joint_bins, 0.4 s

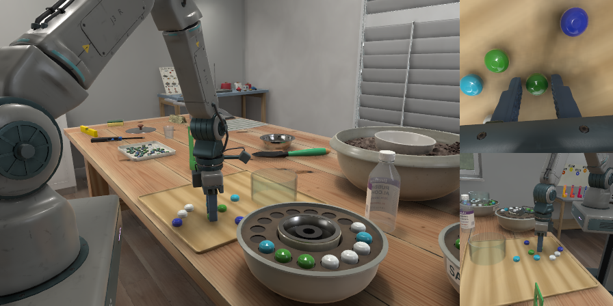R joints -45 44 2 113 -4 22 54, 377 335 21, 0 0 -100, -7 -100 0, 34. Torso joints 436. Camera 235 -447 398, 23 94 -27, 97 -25 -2

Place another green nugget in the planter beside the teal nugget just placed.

128 128 128 128 128 128 128 0 128
